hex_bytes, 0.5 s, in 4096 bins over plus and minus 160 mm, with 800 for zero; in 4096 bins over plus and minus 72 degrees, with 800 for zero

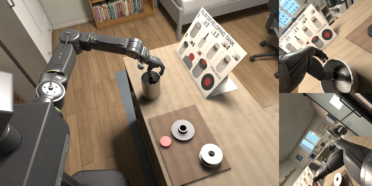R 102 601 99, 26 -14 96, 97 1 -26, 81, tips 13 -10 103, 18 89 104, 3 90 105, -11 90 102, -24 88 86. L 10 743 690, -5 100 -4, -96 -6 -26, 40, tips 12 -13 105, 20 -66 106, 6 -65 105, -8 -34 52, -18 -33 46. Base. Camera 887, -8 79 61, 100 10 0

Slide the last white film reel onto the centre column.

8008008008008008000008008008008008008008008008008008008008008008008717F370880080F8087FC80080080080080080080080080080180481F7FB7FD81C800800800
